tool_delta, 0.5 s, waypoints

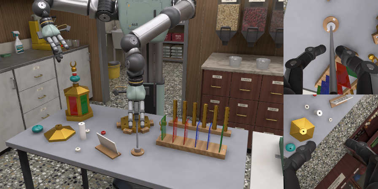R -383 244 1139, 33 90 -29, 44 -42 -80, 51, tips 0 -36 145, 23 101 131, 0 33 146, -23 101 131. L -31 468 961, 0 100 0, -2 -1 100, 16, tips 0 18 145, 23 -103 129, 0 -16 147, -23 -103 129. Base. Camera 1489, -1 36 93, 100 2 0

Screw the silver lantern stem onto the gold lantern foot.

R500500500501500499501t500499500i500502498m500500500r500502498 L500502500500500501484t500493500i500500500m500509500r500500500 B500500500
